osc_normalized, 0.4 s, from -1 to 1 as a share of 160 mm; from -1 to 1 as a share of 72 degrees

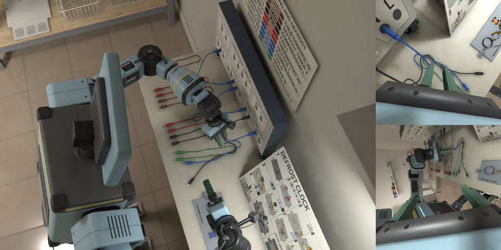R 407 -232 388, 2 84 -55, 23 -54 -81, 110. L 547 39 115, 18 -39 -90, -91 -43 1, 23. Base. Camera 257 -527 1623, 10 41 -91, 96 -29 -2

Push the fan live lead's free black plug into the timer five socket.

[0.000, 0.000, 0.000, 0.000, 0.000, 0.000, -1.00, -0.290, 0.019, -0.105, -0.017, -0.005, -0.467, 0.59, 0.000, 0.000, 0.000]
